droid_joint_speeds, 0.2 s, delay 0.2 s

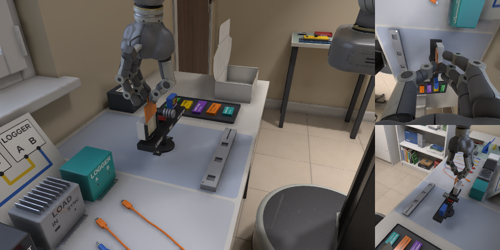R joints -50 46 0 77 -28 65 27, 521 486 218, 14 -6 -99, 97 19 12, 0, tips 0 -11 176, 30 20 178, 0 10 177, -30 21 178. Torso joints 802. Base. Camera 144 963 477, 43 -75 -50, -87 -49 -1

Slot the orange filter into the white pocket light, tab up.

[0.01, 0.02, 0.00, 0.00, 0.01, -0.02, 0.00, 1.00, 0.000, 0.000, 0.000, 0.000, 0.000, 0.000, 0.000, 0.000, 0.000, 0.000, 0.000, 0.000, 0.000, 0.000, 0.000, 0.00]
